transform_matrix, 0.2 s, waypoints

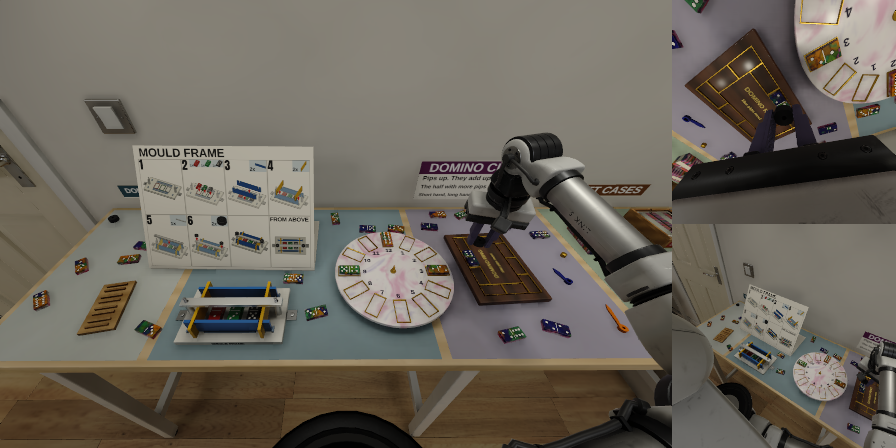R 715 -274 958, 11 -1 -99, 15 99 0, 25. Base. Head 6 41. Camera 254 8 1386, 75 8 -66, 10 -99 0
matrix: -0.982 0.154 0.107 0.715 0.153 0.988 -0.012 -0.274 -0.108 0.005 -0.994 0.958; gripper: 0.025
base: 0.000 0.000 0.000
head: 0.101 0.722

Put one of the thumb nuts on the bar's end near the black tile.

matrix: -0.982 0.154 0.108 0.715 0.154 0.988 -0.012 -0.274 -0.108 0.005 -0.994 0.958; gripper: 0.000
base: -0.003 0.017 -0.002
head: 0.117 0.720
